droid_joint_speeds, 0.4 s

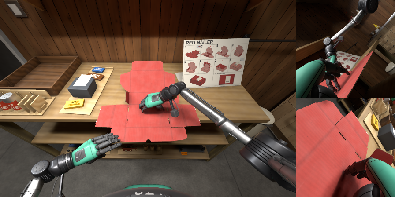R joints 39 25 -49 88 62 -63 -57, 494 -25 880, 26 -3 -96, 0 100 -4, 96, tips 15 -12 123, 22 99 126, 4 107 125, -12 107 122, -28 104 102. L joints -35 17 13 112 110 -66 -112, 283 165 874, 45 -58 -68, -19 68 -71, 96, tips 15 12 123, 22 -106 124, 4 -106 125, -12 -107 122, -28 -104 102. Torso joints 346. Base. Head 0 45. Camera 96 0 1403, 68 0 -73, 0 -100 0

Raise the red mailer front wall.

[0.14, -0.14, 0.03, -0.33, 0.23, -0.22, -0.05, 0.00, 0.000, 0.000, 0.000, 0.000, 0.000, 0.000, 0.000, 0.000, 0.000, 0.000, 0.000, 0.000, 0.000, 0.000, 0.000, -0.03, -0.19, -0.30, -0.68, 0.54, 0.01, -0.46, 0.00, 0.000, 0.000, 0.000, 0.000, 0.000, 0.000, 0.000, 0.000, 0.000, 0.000, 0.000, 0.000, 0.000, 0.000, 0.000, 0.000, 0.000, 0.000, 0.000, 0.00, 0.00]
